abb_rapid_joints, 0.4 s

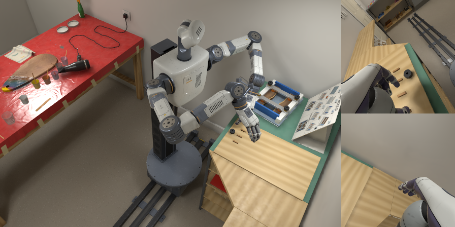R joints 103 30 -74 104 -110 97 -110, 551 -73 1222, 0 0 -100, 100 0 0, 96, tips 15 -12 123, 21 106 124, 4 106 125, -13 107 122, -28 104 102. L joints 48 84 -66 133 92 -47 -30, 352 231 953, 0 0 -100, -32 95 1, 28, tips 15 -17 124, 15 -77 125, 6 -43 74, -10 -40 66, -22 -39 59. Torso joints 740. Base. Camera 934 -936 2296, -49 46 -74, 68 73 1
T_ROB_R: MoveAbsJ [102.7,30.2,-74.4,104.0,-109.7,97.5,-110.4], vmax, fine, tool0;
T_ROB_R: g_MoveTo 96.0;
T_ROB_R: Set_thumb [15.0,-12.0,123.1];
T_ROB_R: Set_index [21.1,105.7,124.2];
T_ROB_R: Set_middle [4.0,106.3,125.3];
T_ROB_R: Set_ring [-12.5,106.7,121.6];
T_ROB_R: Set_little [-28.1,104.4,102.2];
T_ROB_L: MoveAbsJ [47.5,83.9,-65.6,133.3,92.0,-46.6,-29.6], vmax, fine, tool0;
T_ROB_L: g_MoveTo 28.0;
T_ROB_L: Set_thumb [15.5,-16.9,124.4];
T_ROB_L: Set_index [14.7,-76.6,125.3];
T_ROB_L: Set_middle [6.1,-43.1,73.8];
T_ROB_L: Set_ring [-9.6,-40.3,65.8];
T_ROB_L: Set_little [-21.6,-39.3,59.1];
Set_torso [739.8];
Set_base [0.0,0.0,0.0];

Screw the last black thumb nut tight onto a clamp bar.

T_ROB_R: MoveAbsJ [102.6,30.3,-74.4,104.1,-109.8,97.4,-110.4], vmax, fine, tool0;
T_ROB_L: MoveAbsJ [52.8,62.2,-70.0,124.2,94.4,-59.9,-45.6], vmax, fine, tool0;
T_ROB_L: g_MoveTo 28.1;
T_ROB_L: Set_thumb [15.4,-17.0,124.4];
T_ROB_L: Set_index [14.7,-76.3,125.3];
T_ROB_L: Set_middle [6.1,-43.9,73.2];
T_ROB_L: Set_ring [-9.6,-40.4,65.9];
T_ROB_L: Set_little [-21.4,-39.3,59.1];
